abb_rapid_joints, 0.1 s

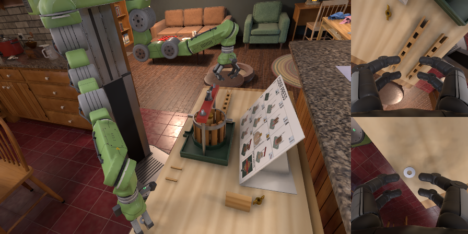R joints 22 32 32 22 145 103 136, 599 -413 25, -1 -4 -100, 99 -17 0, 35, tips 18 -26 130, 18 25 130, -18 25 131, -18 -25 130. L joints 24 -11 93 29 58 -145 87, 482 377 193, 0 0 -100, -60 -80 0, 34, tips 18 25 131, 18 -25 130, -18 -25 131, -18 25 131. Torso joints 714. Base. Camera 956 -526 668, -58 58 -58, 75 65 -11
T_ROB_R: MoveAbsJ [21.5,32.1,31.8,21.9,145.4,103.0,136.4], vmax, fine, tool0;
T_ROB_R: g_MoveTo 34.8;
T_ROB_R: Set_thumb [18.4,-25.7,130.3];
T_ROB_R: Set_index [18.4,25.1,130.4];
T_ROB_R: Set_middle [-18.4,25.4,130.6];
T_ROB_R: Set_ring [-18.4,-24.9,130.2];
T_ROB_L: MoveAbsJ [24.3,-10.5,92.6,29.3,57.9,-144.9,87.0], vmax, fine, tool0;
T_ROB_L: g_MoveTo 34.4;
T_ROB_L: Set_thumb [18.3,25.5,130.9];
T_ROB_L: Set_index [18.4,-24.9,130.4];
T_ROB_L: Set_middle [-18.4,-24.9,130.6];
T_ROB_L: Set_ring [-18.4,24.8,130.8];
Set_torso [714.4];
Set_base [0.0,0.0,0.0];

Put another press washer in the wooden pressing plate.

T_ROB_R: MoveAbsJ [21.5,33.3,28.5,22.0,146.8,100.0,137.8], vmax, fine, tool0;
T_ROB_R: g_MoveTo 34.7;
T_ROB_R: Set_thumb [18.4,-25.8,130.3];
T_ROB_R: Set_index [18.4,25.0,130.6];
T_ROB_R: Set_middle [-18.4,25.7,130.7];
T_ROB_R: Set_ring [-18.4,-24.9,130.7];
T_ROB_L: MoveAbsJ [24.3,-10.6,92.7,29.3,57.9,-144.9,87.0], vmax, fine, tool0;
T_ROB_L: Set_thumb [18.3,25.7,131.1];
T_ROB_L: Set_index [18.4,-25.0,130.3];
T_ROB_L: Set_middle [-18.4,-24.4,130.8];
T_ROB_L: Set_ring [-18.4,24.6,131.0];
Set_base [0.2,0.0,0.0];
